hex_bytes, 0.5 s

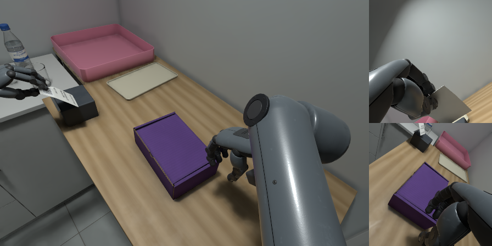R 119 394 261, 2 100 -3, -57 4 82, 35, tips 16 21 123, 26 72 124, 6 72 124, -15 73 121. L -389 378 493, 64 57 51, -44 82 -37, 0, tips 17 -41 122, 24 -53 124, 6 -54 124, -13 -49 121. Base. Camera 551, 5 70 71, 100 -8 0

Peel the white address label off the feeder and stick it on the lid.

800800800800800800A26800800800800800800800800800800800800BD65EDA79818814812FFF800800800800800800800800800800800800800800800
